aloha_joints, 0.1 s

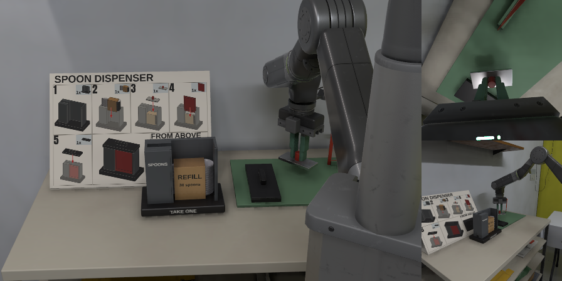R joints -38 60 55 0 66 53, 614 356 73, 0 -1 -100, -26 -97 1, 17. Torso joints 470. Base. Camera -593 -61 715, 79 44 -43, 49 -87 0
[-0.670, 1.041, 0.951, -0.002, 1.152, 0.931, 0.16, 0.470, 0.000, 0.000, 0.000]

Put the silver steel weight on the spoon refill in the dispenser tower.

[-0.697, 0.987, 0.971, 0.003, 1.180, 0.929, 0.00, 0.470, 0.000, 0.000, 0.000]
